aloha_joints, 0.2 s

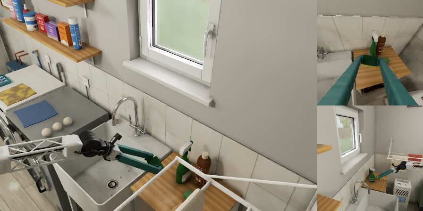R joints 17 -16 119 -4 30 5, 686 -204 211, 69 -25 -68, -34 -94 0, 78. Torso joints 99. Camera -10 -897 1300, 59 55 -59, 68 -73 0
[0.292, -0.286, 2.070, -0.071, 0.532, 0.096, 0.41, 0.099]

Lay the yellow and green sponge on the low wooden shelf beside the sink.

[0.296, -0.270, 2.157, -0.078, 0.438, 0.103, 0.41, 0.099]
